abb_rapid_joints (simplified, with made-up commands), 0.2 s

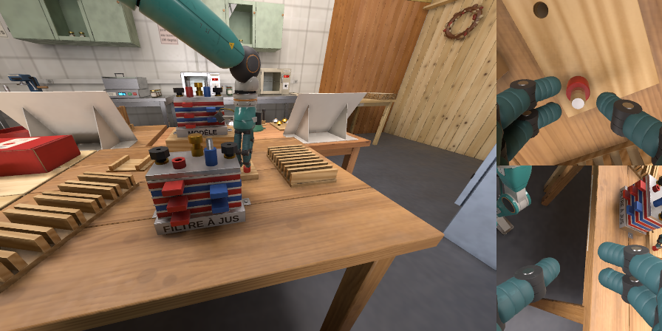R joints 33 49 21 125 -62 111 -173, 296 -223 280, -10 73 -68, 55 61 57, 30, tips 0 -24 145, 12 23 147, -12 23 146. L joints 101 50 -113 68 -65 61 43, 576 253 59, 1 -1 -100, 98 22 0, 27, tips 0 22 145, 12 -22 147, -12 -22 147. Torso joints 475. Base. Head 28 27. Camera 189 43 258, 79 42 -45, 47 -88 0
T_ROB_R: MoveAbsJ [33.2,49.0,20.7,125.0,-61.8,111.4,-172.6], v10, fine, tool0;
T_ROB_R: g_MoveTo 29.8;
T_ROB_R: Set_thumb [0.0,-24.2,145.3];
T_ROB_R: Set_index [11.5,22.6,146.7];
T_ROB_R: Set_middle [-11.5,22.9,146.4];
T_ROB_L: MoveAbsJ [101.3,49.5,-112.6,67.9,-64.5,60.6,42.9], v10, fine, tool0;
T_ROB_L: g_MoveTo 27.3;
T_ROB_L: Set_thumb [0.0,22.4,145.2];
T_ROB_L: Set_index [11.5,-22.3,147.0];
T_ROB_L: Set_middle [-11.5,-21.6,146.9];
Set_torso [475.1];
Set_base [0.0,0.0,0.0];
Set_head [27.8,26.7];

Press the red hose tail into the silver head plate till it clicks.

T_ROB_R: g_MoveTo 30.0;
T_ROB_R: Set_thumb [0.0,-23.7,145.3];
T_ROB_R: Set_index [11.5,22.7,146.7];
T_ROB_R: Set_middle [-11.5,22.9,146.3];
T_ROB_L: MoveAbsJ [99.4,48.1,-112.6,66.1,-64.9,59.3,42.5], v100, fine, tool0;
T_ROB_L: g_MoveTo 26.9;
T_ROB_L: Set_thumb [0.0,22.0,145.2];
T_ROB_L: Set_index [11.5,-22.4,147.0];
T_ROB_L: Set_middle [-11.5,-21.5,146.9];
Set_head [27.6,26.5];
